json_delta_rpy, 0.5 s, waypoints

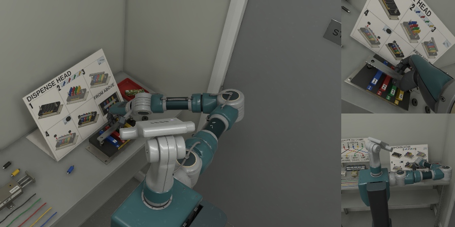R 472 -362 100, 4 2 -100, 100 -4 4, 18, tips 15 31 124, 23 64 125, 6 64 125, -10 43 56, -22 42 51. Base. Camera -190 478 1331, 31 -61 -73, -82 -56 12

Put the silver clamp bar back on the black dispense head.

{"arm": {"position": {"x": -1.4, "y": -0.4, "z": -5.1}, "grip": 0.04, "thumb": {"thumb_x": 2.0, "thumb_y": 25.0, "thumb_z": -9.0}, "index": {"index_x": -1.6, "index_y": -11.1, "index_z": -3.7}, "middle": {"middle_x": 0.0, "middle_y": -11.6, "middle_z": -5.0}, "ring": {"ring_x": -0.3, "ring_y": -0.5, "ring_z": -0.2}, "little": {"little_x": 0.4, "little_y": 0.0, "little_z": -0.1}}, "base": {"forward": 0.1, "left": -0.2, "turn_left": 0.0}}
